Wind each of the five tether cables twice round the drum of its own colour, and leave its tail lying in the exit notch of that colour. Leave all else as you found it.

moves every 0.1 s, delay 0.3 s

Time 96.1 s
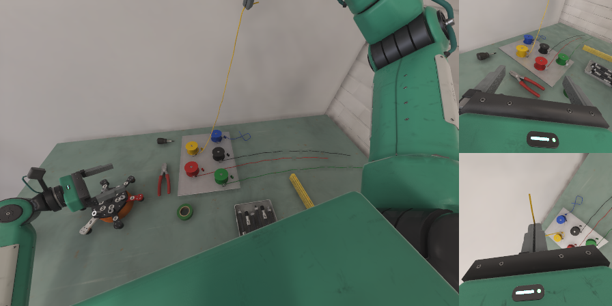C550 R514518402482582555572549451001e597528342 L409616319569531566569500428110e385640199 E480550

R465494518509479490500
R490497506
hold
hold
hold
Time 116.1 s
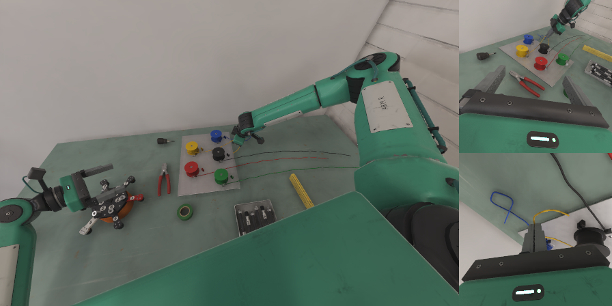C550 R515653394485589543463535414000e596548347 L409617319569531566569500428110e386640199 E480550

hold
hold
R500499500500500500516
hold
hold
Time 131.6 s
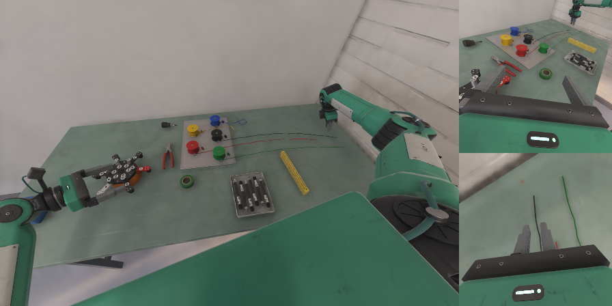C550 R647649414534594494482500402020e627580326 L409616319569531566569500428110e385640199 E480550

R500516498
R501507498
R500504498500500500480
hold
hold
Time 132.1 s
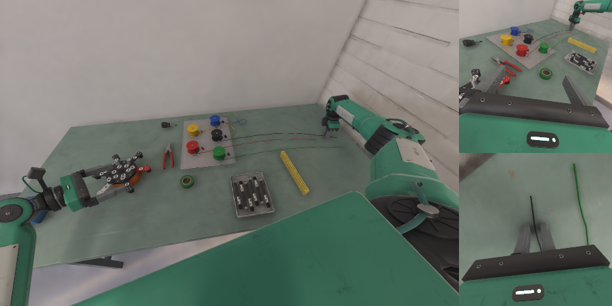C550 R650662413520598496480500402019e625585326 L409616319569531566569500428110e385640199 E480550

hold
hold
hold
R494485499500498499500
R486464500500496498500
R478445501500492496500
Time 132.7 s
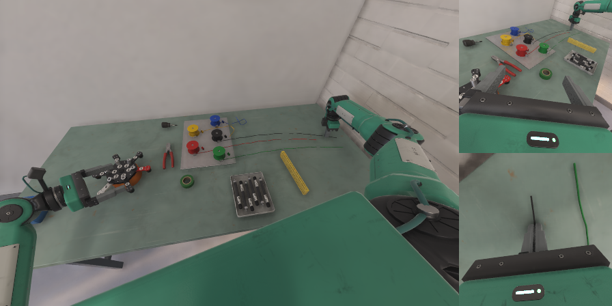C550 R650662414520598496480500402002e625585327 L409616319569531566569500428110e385640199 E480550

R471438501500488494500
R465437502502484492500
R462439504504480491500
R460442504506477490500
R458442504508475491500e507482496
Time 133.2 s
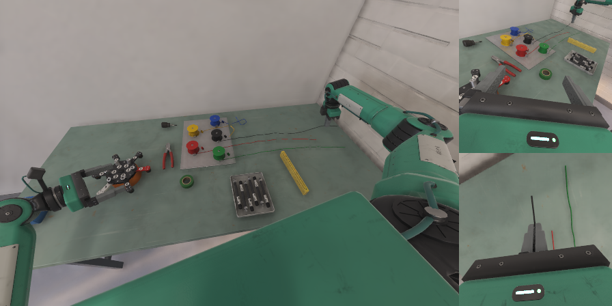C550 R639639415527596500495502400001e631578323 L409616319569531566569500428110e385640199 E480550

R457442504511474493500
R456441503513473495500
R457441503513474498500
R457440503513475501500
R458441503512478504500
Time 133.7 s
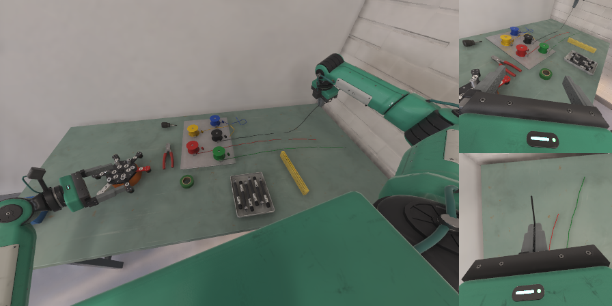C550 R617609417536589529540514409001e637568318 L409616319569531566569500428110e385640199 E480550

R459440502510481506500
R459439501507487506500
R460439501504493505500e482488522
R461440501501496505500
R462439500500498504500
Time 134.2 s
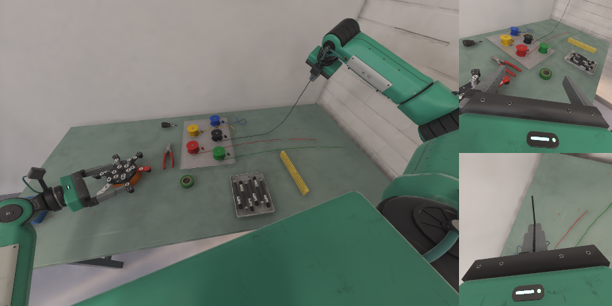C550 R594577420514580558570534437001e639563316 L409616319569531566569500428110e385640199 E480550

R462440499500499504500
R461440500501499504500
R458442502501499505500
R455444504501498504500
R450450508501496503500
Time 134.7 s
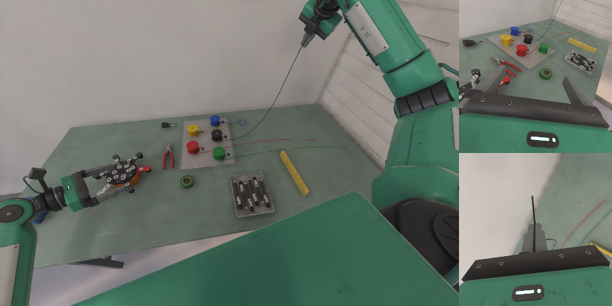C550 R574545420504580560571541442001e626555330 L409617319569531566569500428110e385640199 E480550

R446456512502492500500
R442464517503482493500
R439471521505472486500
R438480525507467481500
R442487526508468481500
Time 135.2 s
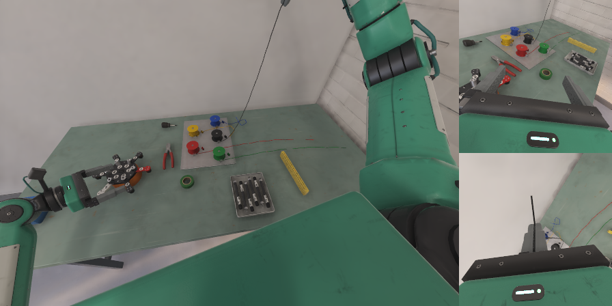C550 R547519426495579561575544450001e602540343 L409617319569531566569500428110e385640199 E480550

R464493517506480488500
R488498506503492496500
hold
R505500499
hold
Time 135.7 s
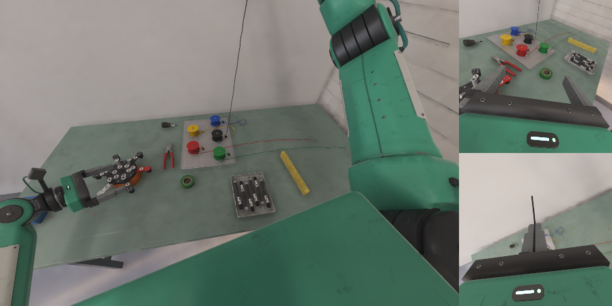C550 R521511437486576563597522495001e577528348 L409617318569531566569499428110e386640198 E480550

hold
hold
hold
R501499498
hold
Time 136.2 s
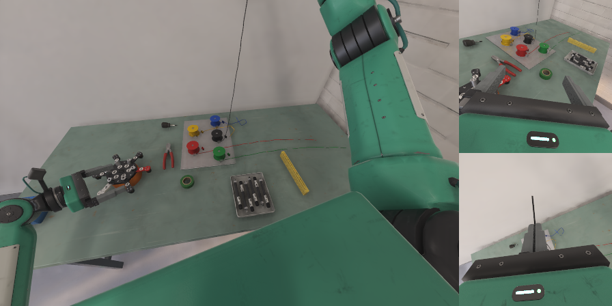C550 R521511437485576564597523495001e577528348 L409617318569531566569499428110e386640198 E480550

hold
hold
hold
hold
hold
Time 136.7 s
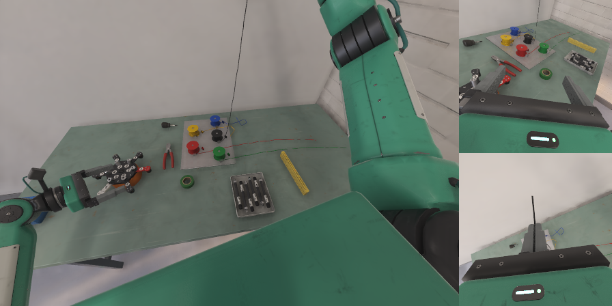C550 R521511437485576564597523495001e577528348 L409617318569531566569500428110e386640198 E480550

hold
hold
hold
hold
hold
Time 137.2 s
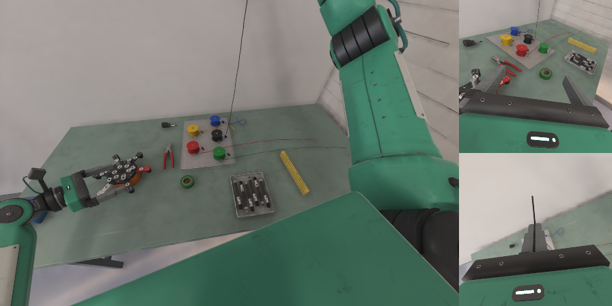C550 R521511437485576564597523495001e577528348 L409617318569531566569500428110e386640198 E480550

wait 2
R475500512504484488500
R450501523509467477500
R436506521511460472500
R438511512512460472500
R442516500512460472500
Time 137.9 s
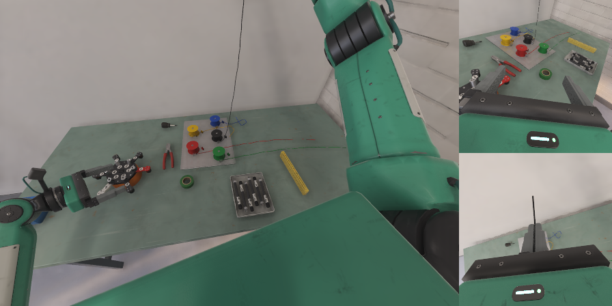C550 R514512441484575564599511512001e572527348 L409617319569531566569500428110e385640199 E480550

R446520490512460472500
R449525483512460472500
R451529478513461473500
R456534473513461473500
R462536469513461473500
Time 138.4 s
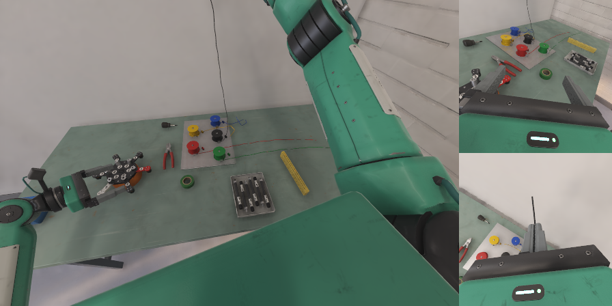C550 R483520443474573564557458571001e552526348 L409617318569531566569500428110e386640198 E480550

R467539464512462474500
R471541458512463475500
R476542453512462475500
R483541449513462475500
R492536445513462474500
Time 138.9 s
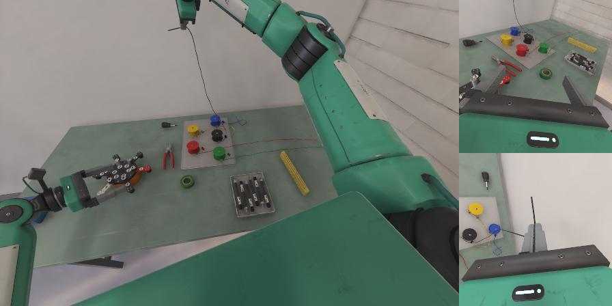C550 R460539427467573560473432568001e552535351 L409617318569531566569499428110e386640198 E480550

R501532443513461474500
R512525442513460474500
R523520443513461473500
R534515447513462473500
R544514451513463474500
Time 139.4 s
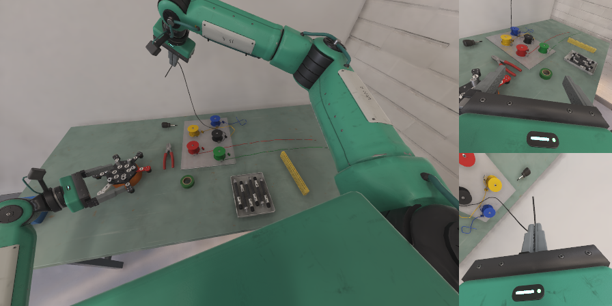C550 R454560399462576553413451508001e562542352 L409617318569531566569499428110e386640198 E480550

R554513460512464474500
R561512468511466474500
R566509478509469475500
R569506487508473477500
R570504497504481480500
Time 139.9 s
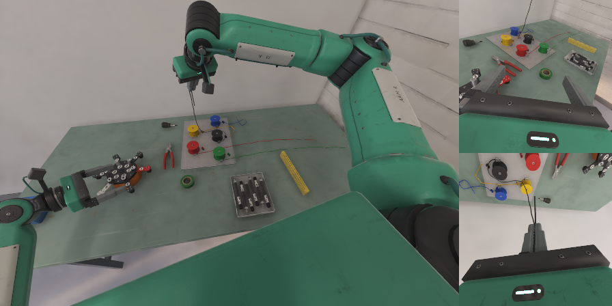C550 R475568374466582547420502440001e582540350 L409617319569531566569499428110e386640199 E480550

R571503504501489484500
R570503512500499490500
R568503518500508495500
R566505525501512497500e540510472
R563506531503514499500e537511472
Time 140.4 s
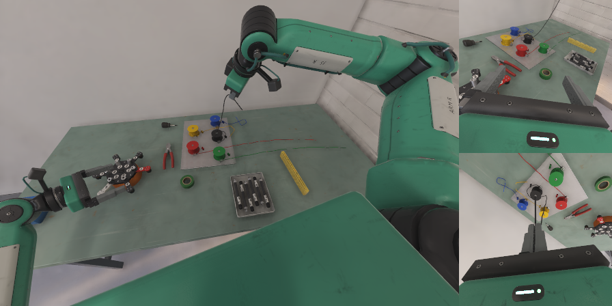C550 R510572370479587544454531417001e610541339 L409617319569531566569500428110e386640199 E480550

R559508537505514500500e531514475
R555510541507513501500e523513479
R551512545506513501500
R547514546505513502500
R545520546504513502500
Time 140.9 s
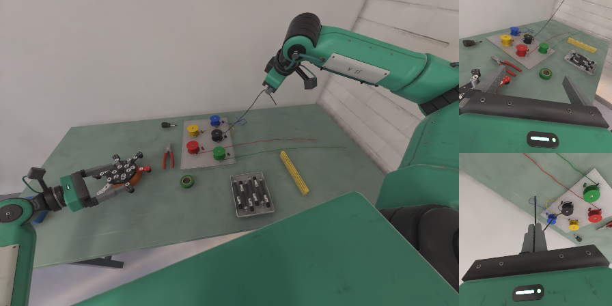C550 R546577389493585553436537432001e633548322 L409616319569531566569500428110e385640199 E480550

R544525544504511501500
R542533539504509500500
R541541532504508500500
R539547524502506499500
R537551519501505499500e502509496
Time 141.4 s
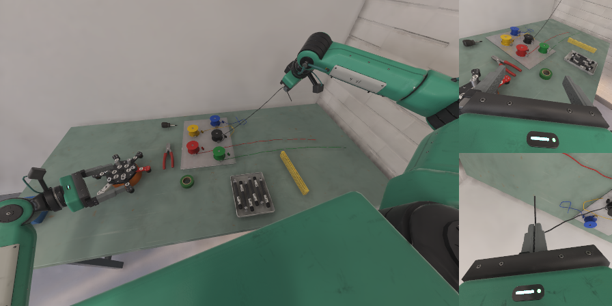C550 R569588410502581559424539448001e637553318 L409617319569531566569500428110e385640199 E480550

R533556514498507501500e500508501
R529558511496509504500
R525561509494510505500
R522563509493511506500
R517562509493512507500
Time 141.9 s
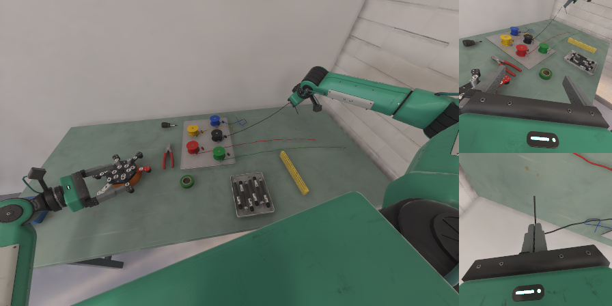C550 R589616422509581557418539458001e639559316 L409617319569531566569500428110e385640199 E480550

R511560508494511506500
R507552507496508505500
R504541505498505503500e484513514
R502522502500503501500
hold
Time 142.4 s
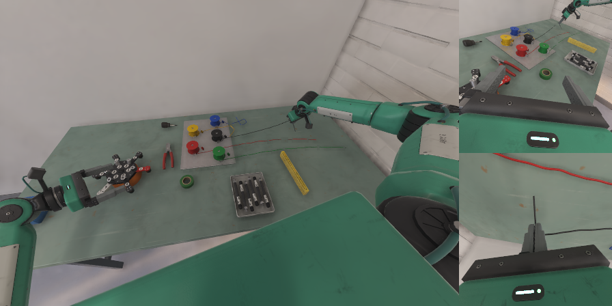C550 R598649427510589545408525471001e633567323 L409616319569531566569500428110e385640199 E480550

hold
hold
hold
hold
R499498500
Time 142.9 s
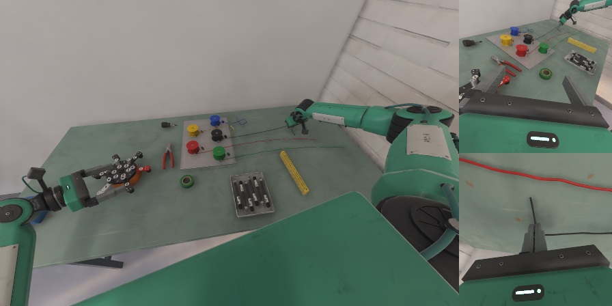C550 R599657428510589544406523474001e629571326 L409616319569531566569500428110e385640199 E480550

hold
hold
R500498499
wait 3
R500499499500500500519
hold
hold
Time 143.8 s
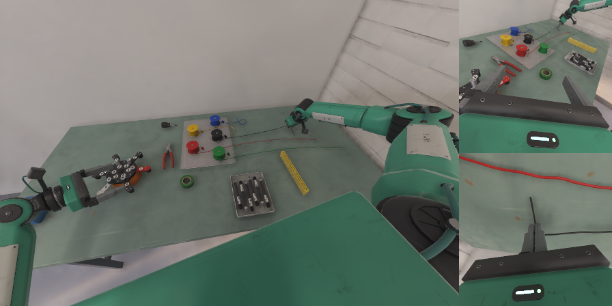C550 R599657428510589544406523474001e629571326 L409616319569531566569500428110e385640199 E480550

hold
R499498499500501501500
R497487498501513505500
R494475497503528510500
R491472497505540514500
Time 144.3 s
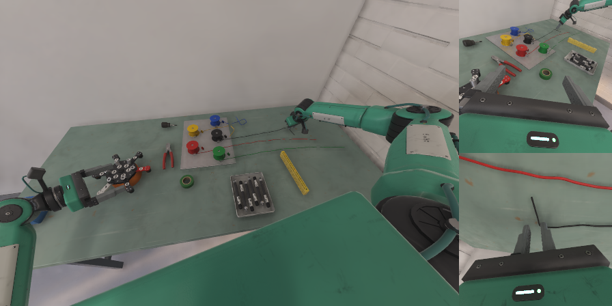C550 R599657428510589544406523474020e629571326 L409616319569531566569500428110e385640199 E480550

R489478498506546517500
R488483499507549518500
R487485499508550517500
R486487499509550517500
R485488499510550517500e486501512
